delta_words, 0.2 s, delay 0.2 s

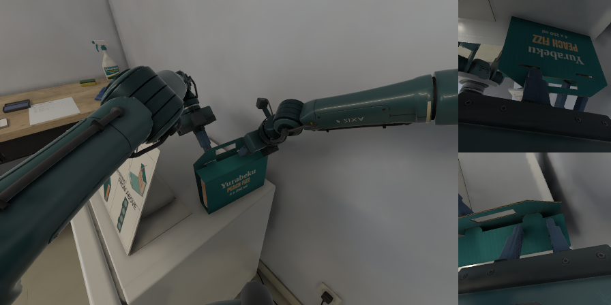R 60 351 462, -32 80 51, 85 0 53, 41. L -61 340 446, 41 79 -45, 81 -8 58, 0. Base. Head 7 38. Camera 506, 0 61 79, 100 0 0

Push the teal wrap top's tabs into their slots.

R down 3 tipaway 0 L right 3 near 4 tipaway 0 open 1 B500500500
